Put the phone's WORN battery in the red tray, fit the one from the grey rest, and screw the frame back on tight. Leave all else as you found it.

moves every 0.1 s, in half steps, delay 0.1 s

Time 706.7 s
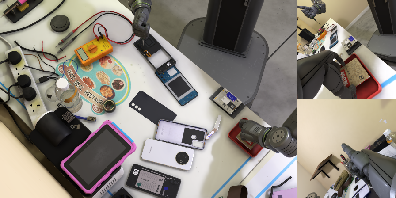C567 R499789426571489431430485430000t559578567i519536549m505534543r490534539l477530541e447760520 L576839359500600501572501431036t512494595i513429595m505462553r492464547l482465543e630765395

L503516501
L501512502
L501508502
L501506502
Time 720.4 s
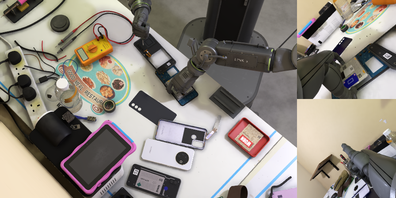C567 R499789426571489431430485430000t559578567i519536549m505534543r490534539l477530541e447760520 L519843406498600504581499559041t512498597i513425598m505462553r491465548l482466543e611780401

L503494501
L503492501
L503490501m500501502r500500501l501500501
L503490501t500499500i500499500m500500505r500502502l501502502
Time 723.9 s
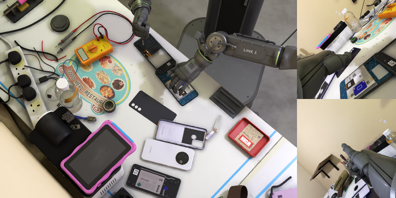C567 R499789426571489431430485430000t559578567i519536549m505534543r490534539l477530541e447760520 L519835406479597485578526556000t535442574i514447608m504458581r490456585l469456580e618783403

Lt489513495i500505499m501503492l506505481
Lt495505498m500501495r500500494l501501493
L503502501t498502498i500502499m500500495r500500498l500500497
L503514501t499501499
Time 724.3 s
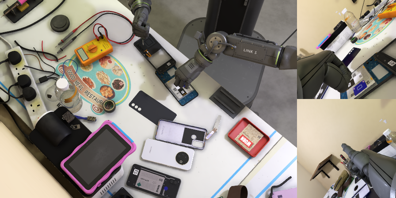C567 R499789426571489431430485430000t559578567i519536549m505534543r490534539l477530541e447760520 L519835406479597485578526556000t520461569i515459605m505464565r491466556l482468552e618783403

L503526501t497501499
L501530502t498501499
L501526502
L501518502
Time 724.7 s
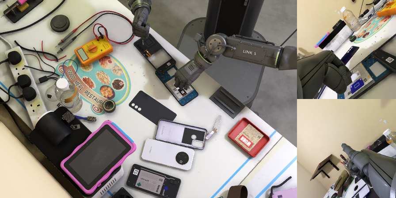C567 R499789426571489431430485430000t559578567i519536549m505534543r490534539l477530541e447760520 L519839406479597485579525556000t518463568i515460604m505463562r491466556l481467551e618786405

L503514501
L503512501
L503512501i499497501
L503514501
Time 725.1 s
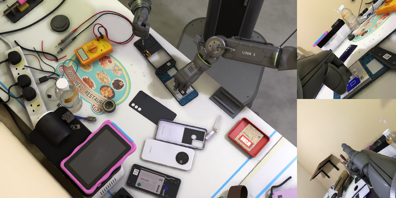C567 R499789426571489431430485430000t559578567i519536549m505534543r490534539l477530541e447760520 L519841406479597485578526556000t518463568i515460604m505463562r491466556l481467551e618787405

L503518501500500500500
L502522499
L502526499i500498501
L502530499e495506504
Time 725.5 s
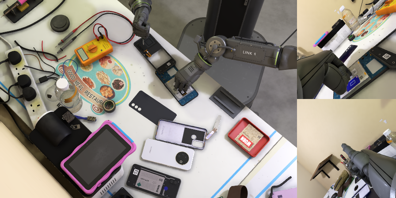C567 R500789426571489431430485430000t559578567i519536549m505534543r490534539l477530541e447760520 L519841407478596484578527556000t518463568i514460604m505463562r491466556l481467551e618787406

L503532501i500499500
L502532499i500500499
Li500501500
Li499497501
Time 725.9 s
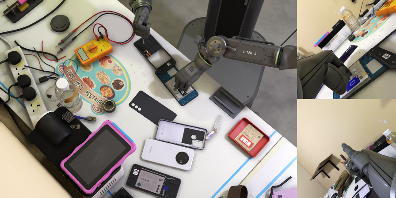C567 R500789426571489431430485430000t559578567i519536549m505534543r490534539l477530541e447760520 L519841407477596484578528556000t518463568i514460604m505463562r491466556l481467551e618787405

Li500501500
Li500499500
hold
L502530499
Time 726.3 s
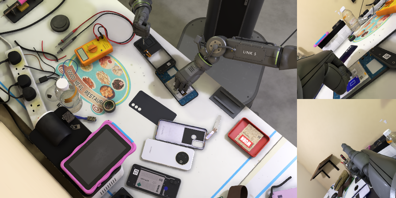C567 R500789426571489431430485430000t559578567i519536549m505534543r490534539l477530541e447760520 L519841406477596484578528556000t518463568i515460604m505463562r491466556l481467551e618787405

L503522501i500498501
L503516501i500501500
L502510499i500499500
L502502499i500501499
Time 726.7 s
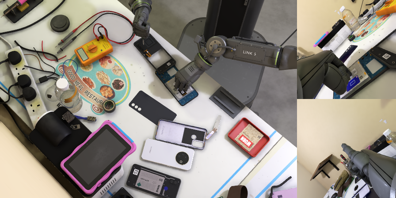C567 R499789426571489431430485430000t559578567i519536549m505534543r490534539l477530541e447760520 L519841407478596485578527556000t518463568i514460604m505463562r491466556l481467551e618787405

L503496501
L503488501501500497500i500499500
L503480501501500497500i500501500
L502478499507500491500
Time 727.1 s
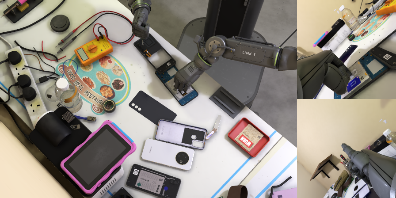C567 R499789426571489431430485430000t559578567i519536549m505534543r490534539l477530541e447760520 L519840406479597485579525556000t518463568i514459604m505463562r491466556l481467551e618786405

L499482498514500481500i500500501
L498486494519500473500i500501500e463454474
L498486494522500469500i500500501e457450475
L498488496520500474500
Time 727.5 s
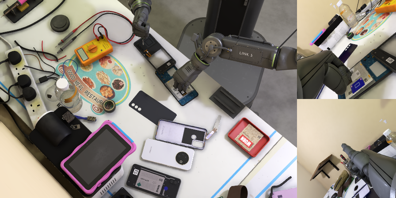C567 R499789426571489431430485430000t559578567i519536549m505534543r490534539l477530541e447760520 L519838406493600495581509558000t518463568i514460605m505463562r491466556l481467551e613779401

L500492500513500484500
hold
hold
hold
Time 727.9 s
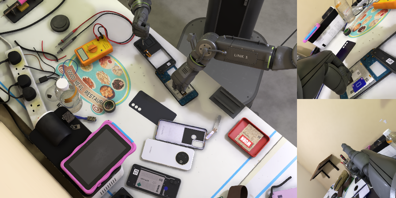C567 R499789426571489431430485430000t559578567i519536549m505534543r490534539l477530541e447760520 L519837406500600500581500558000t518463568i515461604m505463562r491466556l481467551e610776400

hold
Lt500500502i500496501
Lt499501513i498485503
Lt497515531i497467503
Lt495538534i498457500
Lt496542521i499463496l501500500
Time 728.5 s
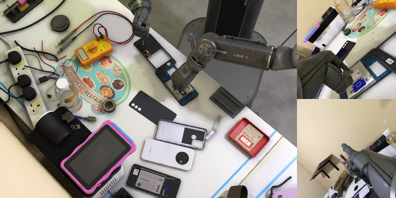C567 R499789426571489431430485430000t559578567i519536549m505534543r490534539l477530541e447760520 L519837406500600500581500558017t515477599i512433608m505463562r491466556l481467551e610776400

Lt498532505
Lt499516498
hold
hold
